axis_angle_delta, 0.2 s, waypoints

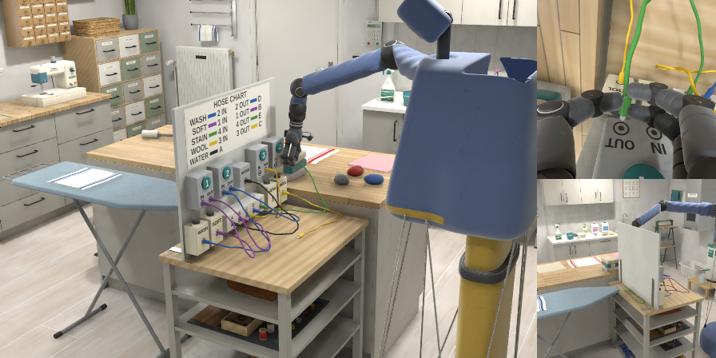R 880 -551 229, 13 2 -99, -12 99 0, 4, tips 0 -16 159, 15 9 161, -15 13 161. Base. Camera -515 1993 1134, 49 -81 -32, -86 -51 -2

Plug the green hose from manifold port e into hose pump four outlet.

position: 0.0 0.0 0.0; gripper: 0.0; thumb: 0.0 0.7 -0.4; index: 0.0 -0.6 -0.3; middle: 0.0 -0.7 -0.4
base: 0.0 0.0 0.0
